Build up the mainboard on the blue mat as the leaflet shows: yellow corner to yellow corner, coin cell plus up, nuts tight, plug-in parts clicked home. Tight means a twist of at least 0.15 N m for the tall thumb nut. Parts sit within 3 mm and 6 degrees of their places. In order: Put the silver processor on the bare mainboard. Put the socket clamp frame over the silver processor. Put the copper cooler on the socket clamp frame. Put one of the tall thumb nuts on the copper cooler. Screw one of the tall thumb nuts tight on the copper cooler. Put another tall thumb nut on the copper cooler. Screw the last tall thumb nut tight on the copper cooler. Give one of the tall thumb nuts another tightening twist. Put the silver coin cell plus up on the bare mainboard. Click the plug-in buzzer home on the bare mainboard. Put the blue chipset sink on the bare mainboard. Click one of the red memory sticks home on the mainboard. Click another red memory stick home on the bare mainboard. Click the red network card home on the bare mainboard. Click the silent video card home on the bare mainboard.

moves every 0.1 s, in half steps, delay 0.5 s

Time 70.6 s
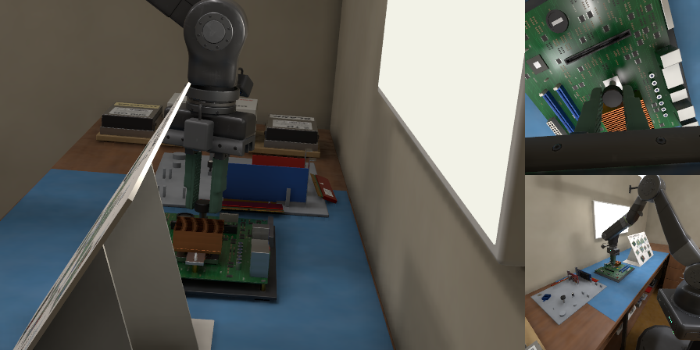C515 R483585521499600500584501446022e415467541

R496498501500620500500
R496498501500620500500
R496498501500618500500
R496498501500618500500
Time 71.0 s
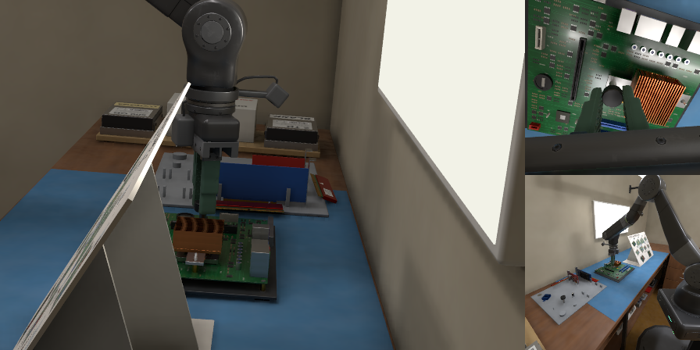C515 R483585521500600501512501401022e415466541

R496498501500620500500
R496498499500620500500
R496498499500620500500
R496498499498620499500
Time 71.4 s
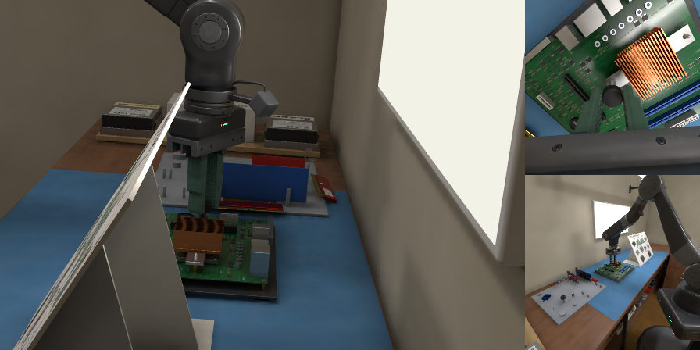C515 R483585521501600501431501428022e414466541

R496498501498620499500
R496496499499620497500
R496496499499620497500
R496496499499620497500
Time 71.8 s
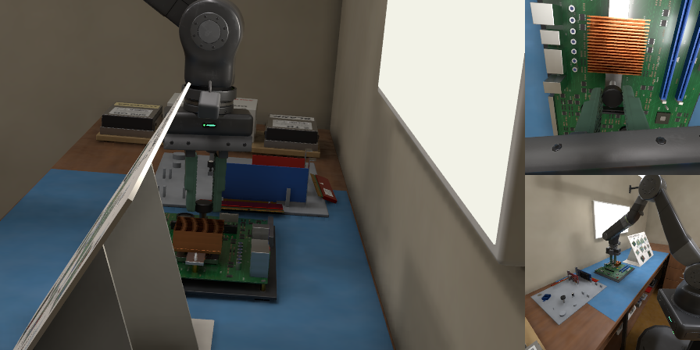C515 R483585521501600500400501508022e414466541

R496496499498588499500
R496496499498542499500
hold
hold
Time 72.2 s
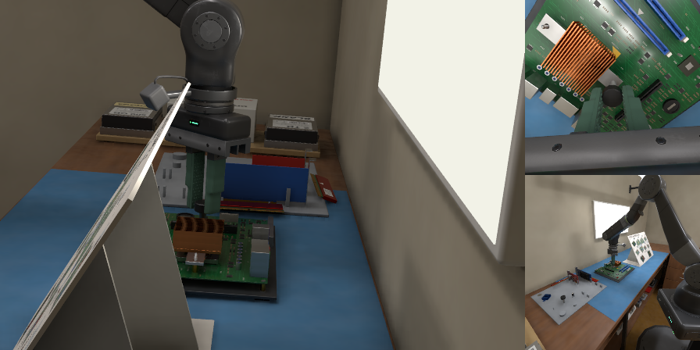C515 R483585521501600499443501582022e414466541

R497498501500500500500
hold
hold
hold
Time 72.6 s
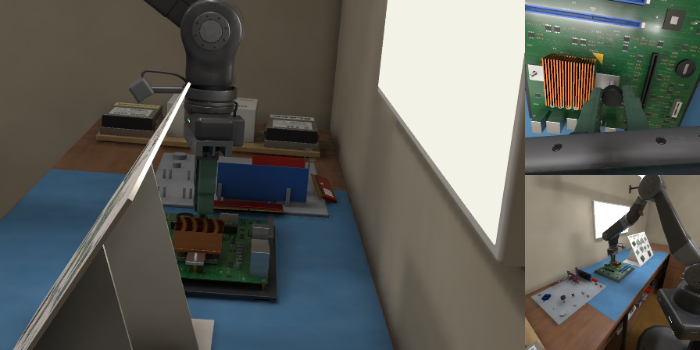C515 R483585521500600499480501598022e414466541

hold
R498498499500500500510
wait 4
R497498501
R497498501498478499500
R496498501498432499500
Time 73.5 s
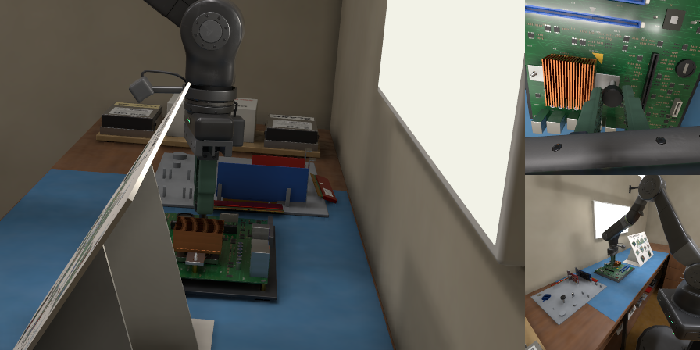C515 R483585521500600499480501598032e415466541

R498496499500398500500
R498496499500386500500
R497498501499382502500
R497498501499382502500
R497498501500382500500
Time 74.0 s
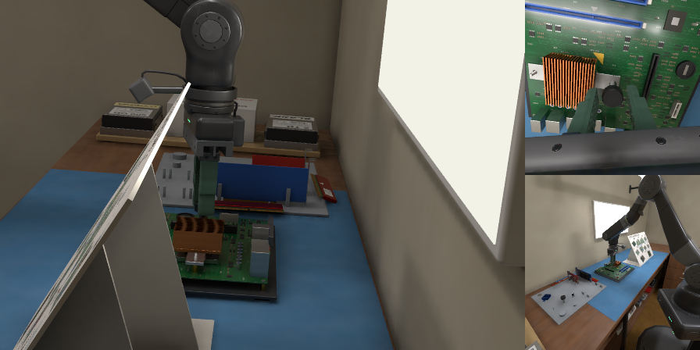C515 R483585521501600498467502594032e414466541

R498498499500382500500
R497498501500384500500
R497500501499384502500
R497498501499382502500
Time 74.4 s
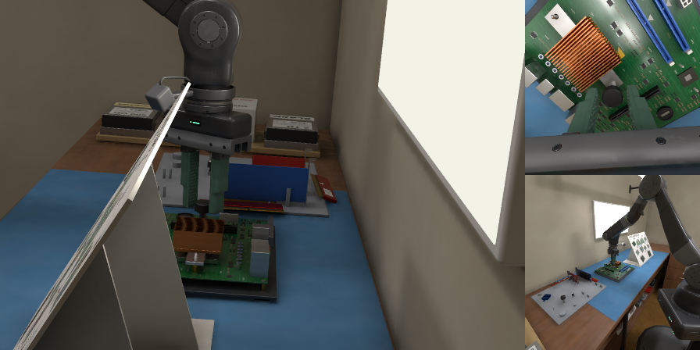C515 R483585521501600499407501536032e414466541

R497498501502382501500
R498498499502384501500
R498498499500384500500
R496498501500382500500
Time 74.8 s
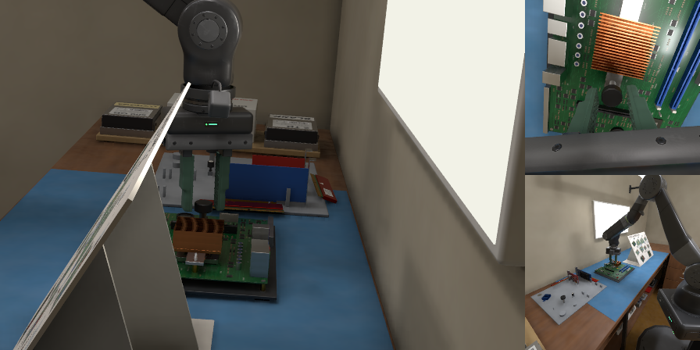C515 R483585521502600500413501451032e414466541

R496498501500382500500
R498498499498382499500
R498498499498382499500
R497498501499384502500
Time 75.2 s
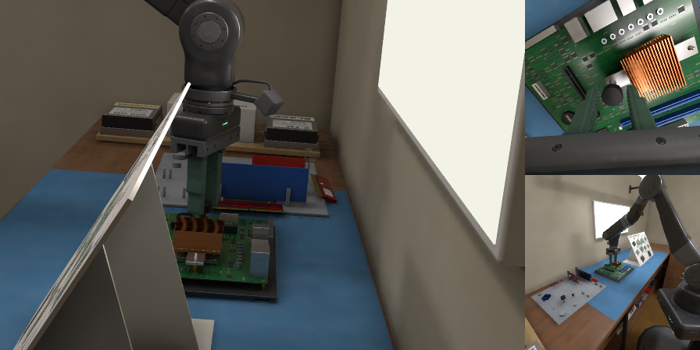C515 R483585521500600501483501402032e415466540

R497498501499384502500
R498498499500382500500
R498498499500382500500
R498498499500382500500
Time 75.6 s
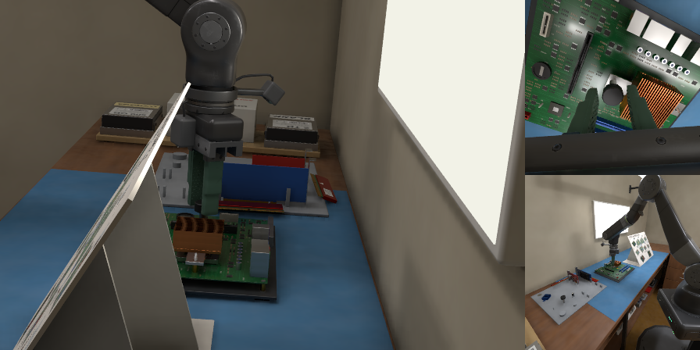C515 R483585521499600500566501425032e415466541

R497498501500382500500
R497498501500384500500
R497498501500384500500
R498498499500406500477
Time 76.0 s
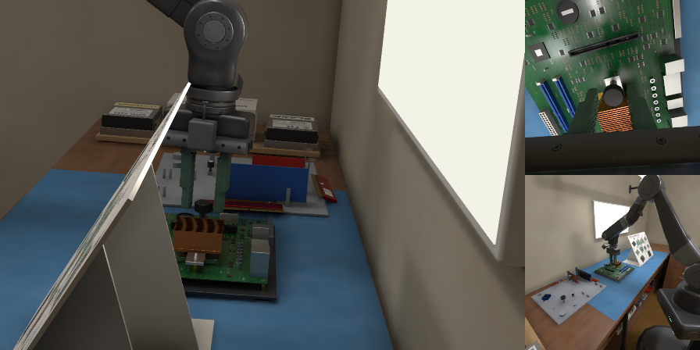C515 R483584520498600499600502503032e415467541

R498498499500450500500
hold
hold
hold
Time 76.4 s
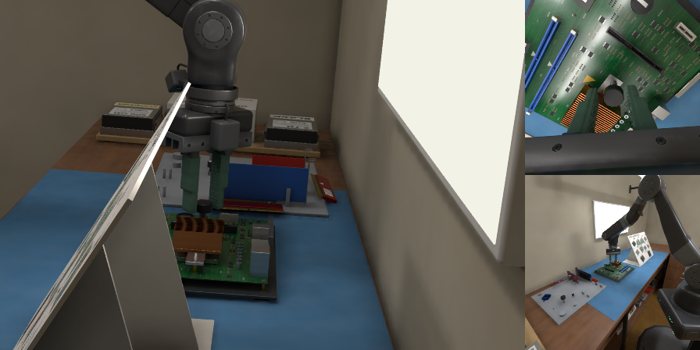C515 R483585521499600498561502579032e415466541

hold
R496498499500524500500
R496498499500570500500
R496498499500604500500
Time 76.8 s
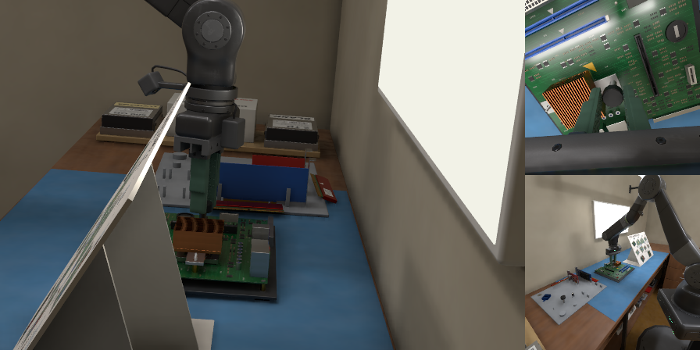C515 R483585521500600498532502595022e415466541

R496498499500616500500
R496498499500620500500
R496498499498620499500
R496498499498620499500
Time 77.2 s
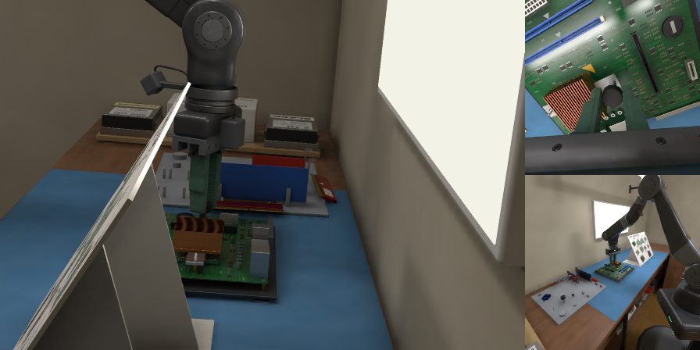C515 R483585521499600498553502585022e415466541

R496498499500620500500
R496498499501620498500
R496498501498620499500
R496498501498620499500
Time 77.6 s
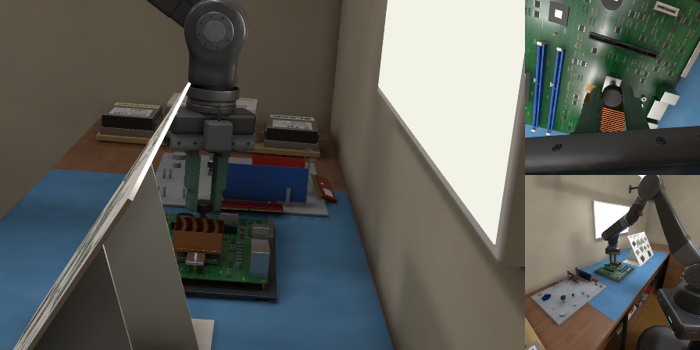C515 R483585521498600499599502514022e415467541

R496498501500620500500
R496498501500620500500
R496498501500618500500
R496498501500620500500
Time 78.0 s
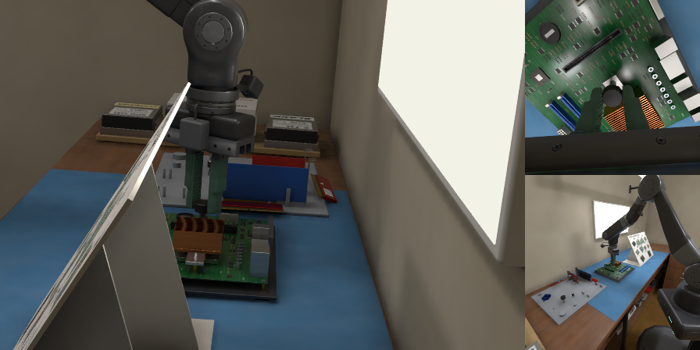C515 R483585521499600501573501432022e415467541

R496498501500620500500
R496498501501620498500
R496498501501620498500
R496498501500620500500
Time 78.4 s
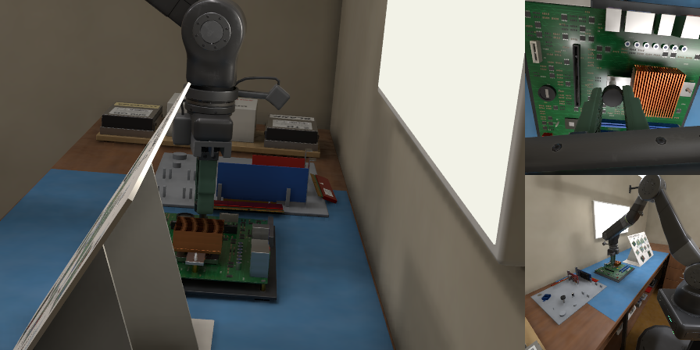C515 R483585521500600501494501400022e415466541

R496498501500620500500
R496498501501618498500
R496498501501618498500
R496498501501620498500
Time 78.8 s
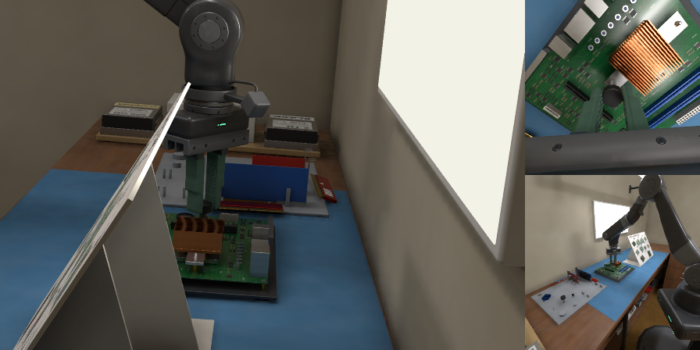C515 R483585521501600500419501442022e414466541

R496498499501620498500
R496498499500620500500
R496498499500620500500
R496498499500598500500
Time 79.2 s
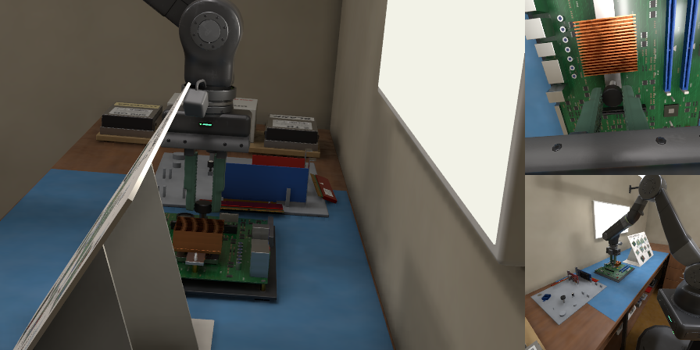C515 R483585521501600499403502525022e414466541

R496498499500550500500
R496498499500516500500
hold
hold
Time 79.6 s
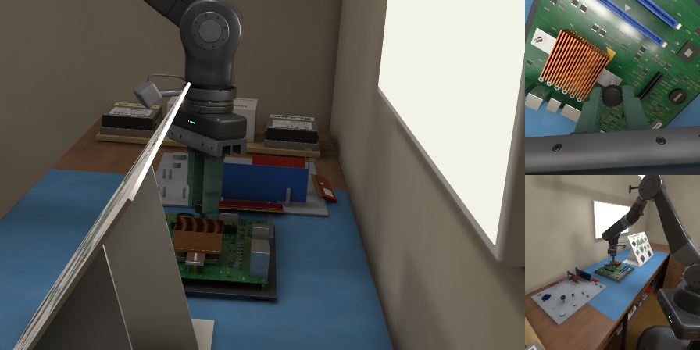C515 R483585521501600499459502591022e414466541

R497498501500500500500
hold
hold
hold
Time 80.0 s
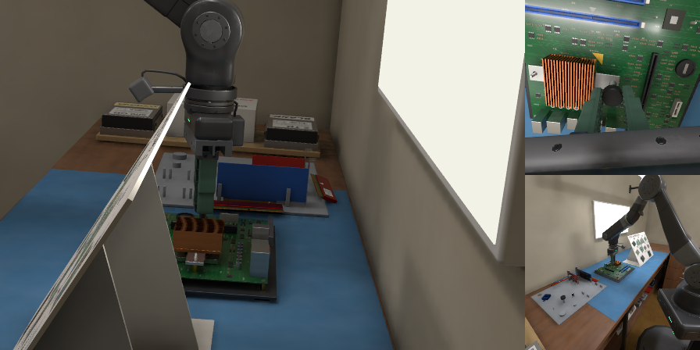C515 R483585521500600499480501598022e414466541

R498498499500500500510
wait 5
R497498501500486500500
R497498501498442499500
R496498499498402499500
R498496499500386500500
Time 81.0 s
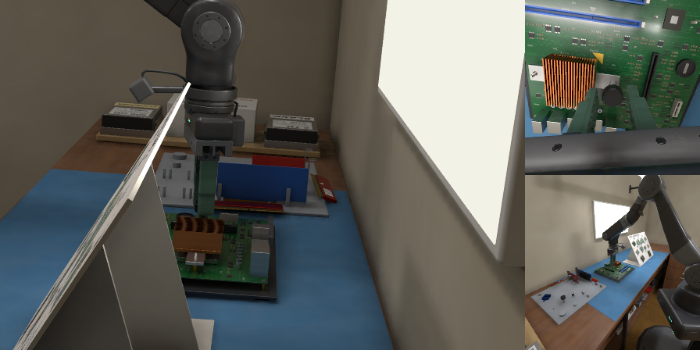C515 R483585521500600499480501598032e415466541

R497498501502384501500
R497498501499382502500
R497498501500382500500
R497498501500382500500
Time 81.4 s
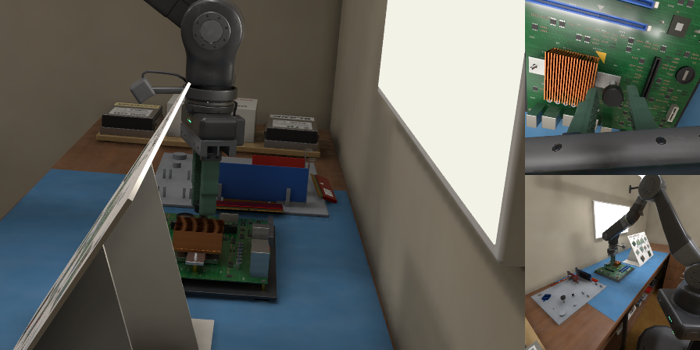C515 R483585521501600498452502588032e414466541

R498498499500382500500
R497498501500384500500
R497498501499384502500
R497498501499382502500
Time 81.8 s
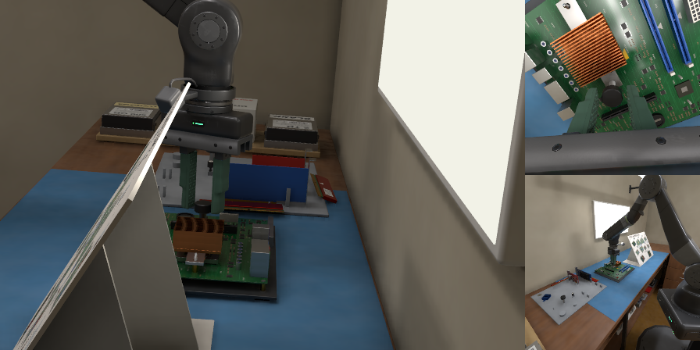C515 R483585521501600499402501519032e414466541

R498498499500382500500
R496498499500382500500
R496498501500384500500
R497500501500384500500
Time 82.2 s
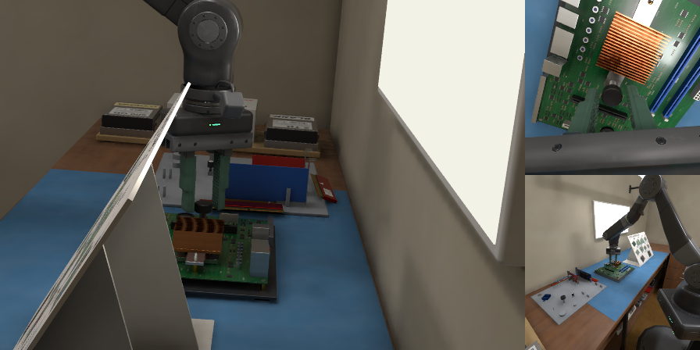C515 R483585521501600500423501436032e414466541

R497498501499382502500
R498498499499382502500
R498498499500382500500
R498498499500384500500
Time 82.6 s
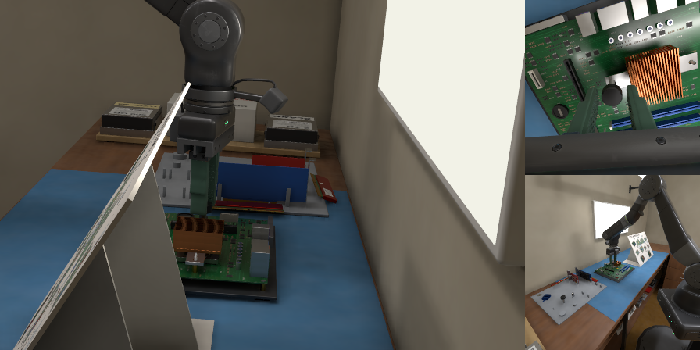C515 R483584521500600501501501400032e414466541

R497498501500384500500
R497498501500382500500
R498498499500382500500
R498498499500382500500
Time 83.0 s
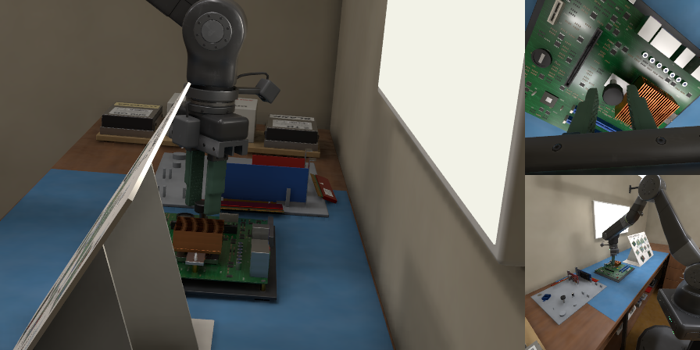C515 R483585521499600500578501437032e415467541

R497498501500382500500
R497498501500384500500
R498498499500398500477
R498498499500442500500
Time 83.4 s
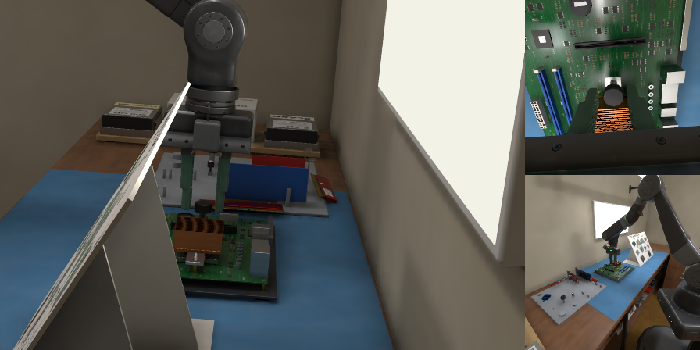C515 R483585521498600499598502521032e415467541

R497498501500482500500
hold
R496498499
hold
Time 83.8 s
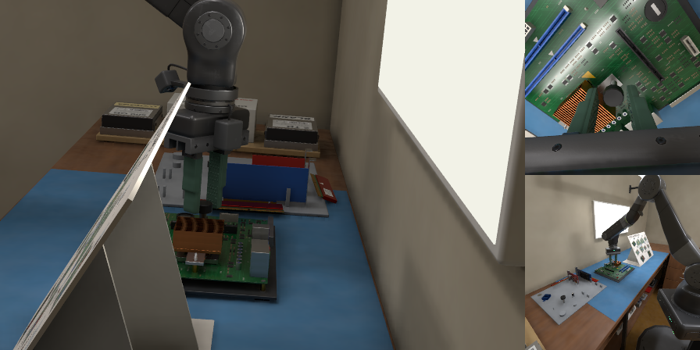C515 R483585520499600498547502588032e415466541

R496498499500516500500
R496498499500560500500
R496498499500600500500
R496498499500616500500
R496498499500618500500
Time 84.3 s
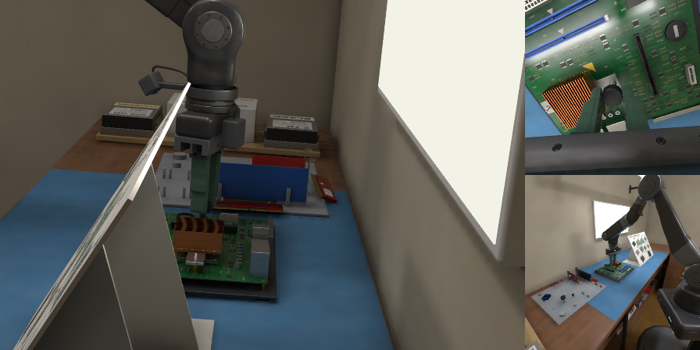C515 R483585521500600498532502595022e415466541

R496498499498620499500
R496498499498620499500
R496498499500620500500
R496498501501620498500
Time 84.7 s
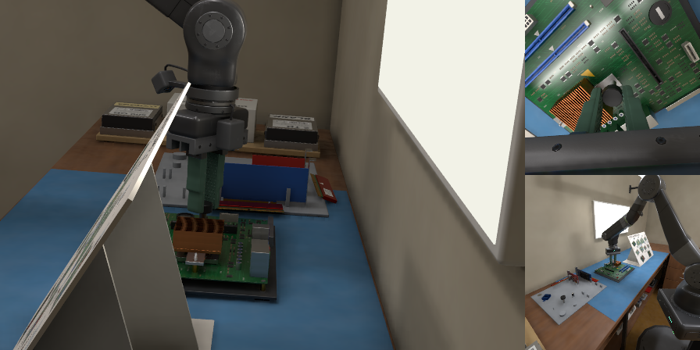C515 R483585521499600499574502567022e415467541

R496498501498620499500
R496498501500620500500
R496498501500618500500
R496498501500618500500
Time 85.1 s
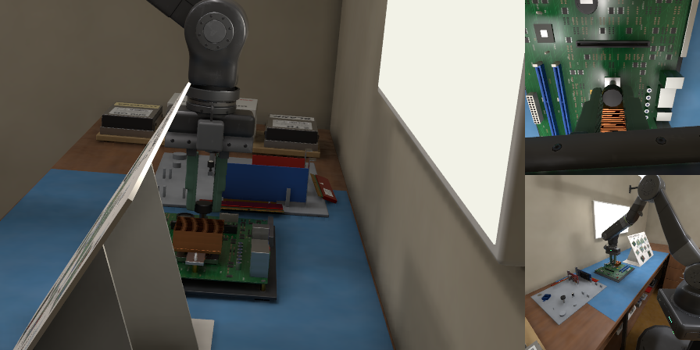C515 R483585521498600500599502485022e415467541

R496498501500620500500
R496498501500620500500
R496498499500620500500
R496498499500620500500
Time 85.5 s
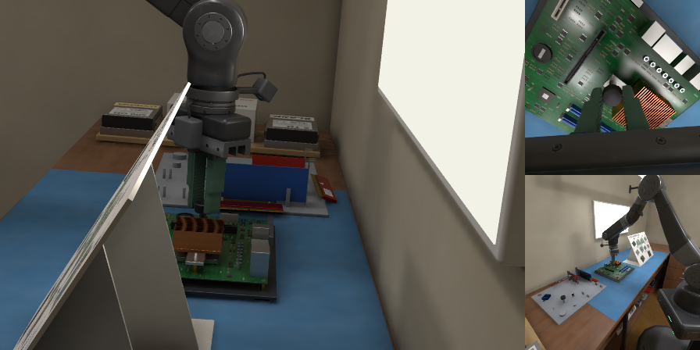C515 R483585521500600501551501414022e415466541

R496498499500620500500
R496498501500620500500
R496498501501620498500
R496498499501620498500
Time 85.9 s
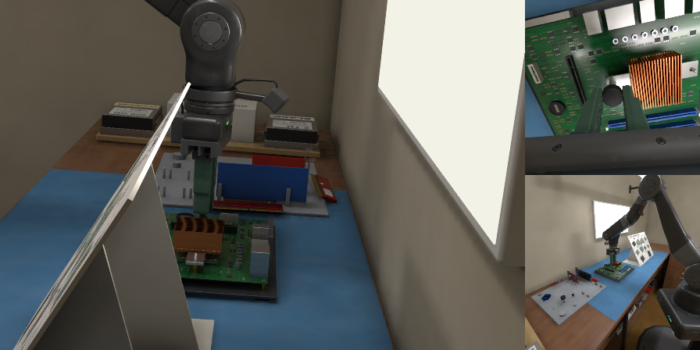C515 R483585521501600501466501406022e414466541

R496498499500620500500
R496498499500620500500
R496498499500620500500
R496498499500620500500
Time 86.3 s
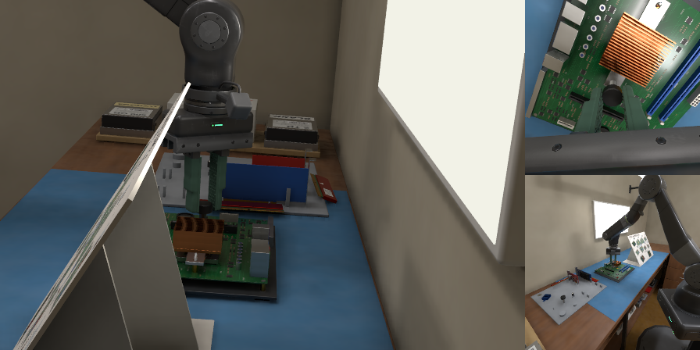C515 R483585521501600500406501467022e414466541

R496498499498618499500
R496498499498604499500
R496498499500562500500
hold
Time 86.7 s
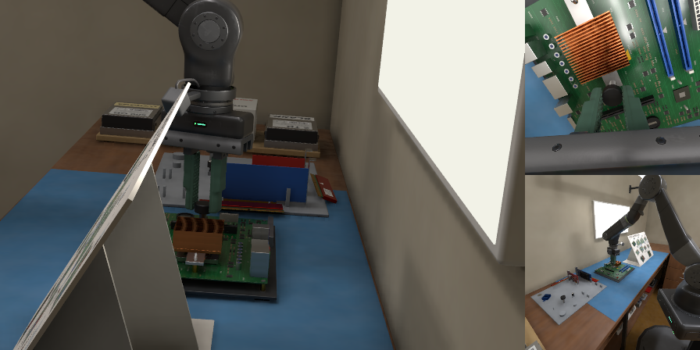C515 R483585521501600499415501552022e414466541

hold
R497498501500500500500
hold
hold
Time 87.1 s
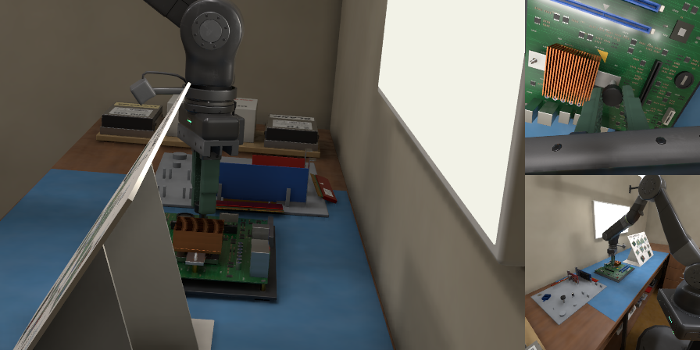C515 R483585521501600498476502597022e414466541

hold
hold
R498498499500500500510
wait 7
R497484503
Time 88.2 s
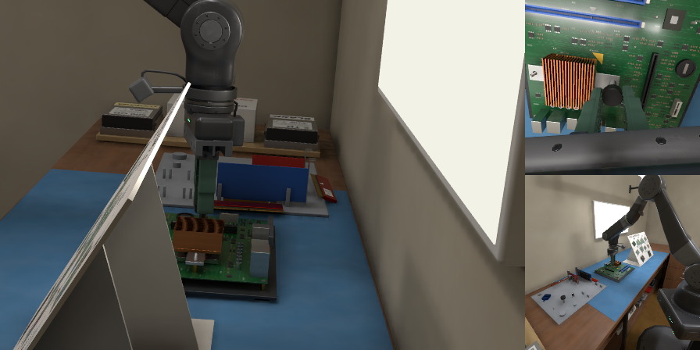C515 R483585521500600499480501598022e415466541

R497460503
R498454518501496492500
R500470544502486482500
R503486577502474469504
R507496608502464456500
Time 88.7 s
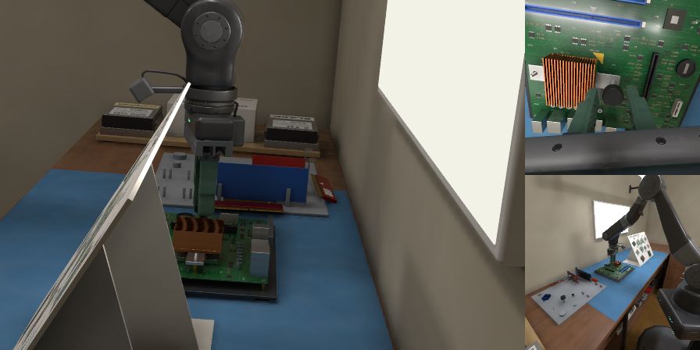C515 R483584521500600499480501598032e414466541

R507498627501458454500
R505498635499454460500
R501498638498454470500
R499498639494454479500
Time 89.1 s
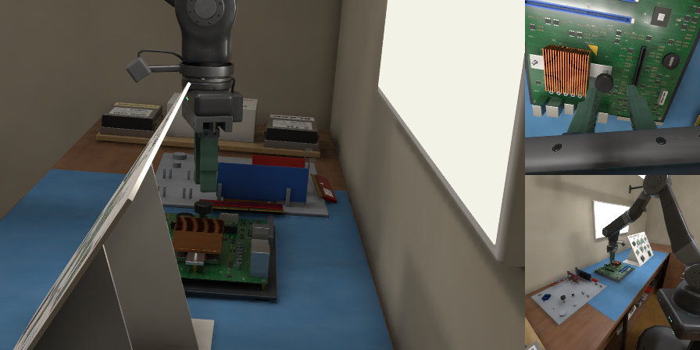C515 R484577527510600500473503596032e406460545

R496498640494454487500
R494500640494456492500
R493502637492456497500
R493502637487454502500
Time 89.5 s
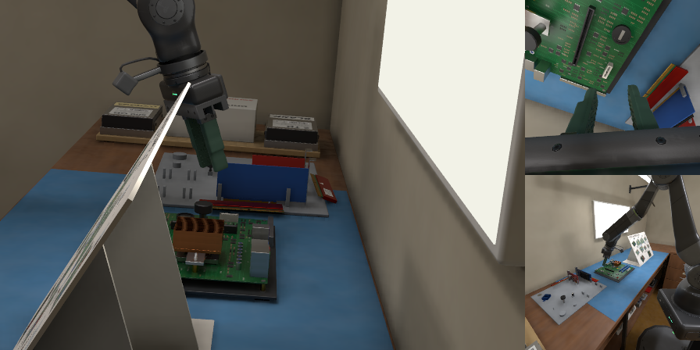C515 R485577555538592507446516583036e398456556

R491506637482454511500
R488508633476456519500
R486512626473456529500
R485512618471458536500
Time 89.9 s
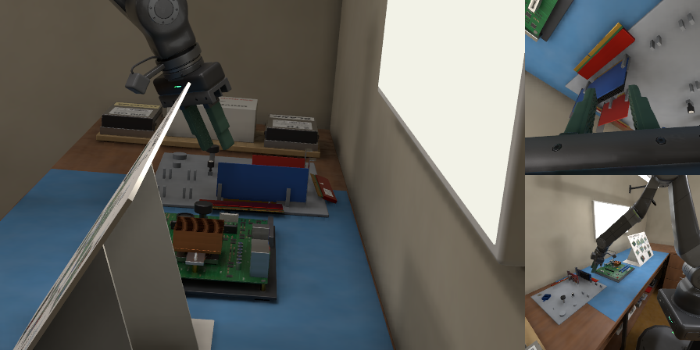C515 R485577585542589516424525560036e397458567

R488510597473464535500
R489506570481474530500
R492502542489484520500
R497500516
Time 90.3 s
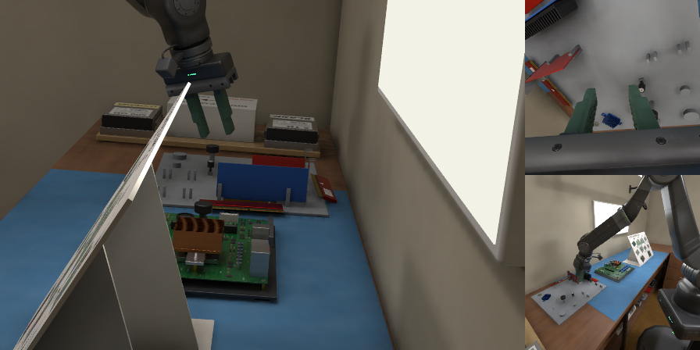C515 R483579614527595514406523527036e402466583

hold
hold
hold
hold
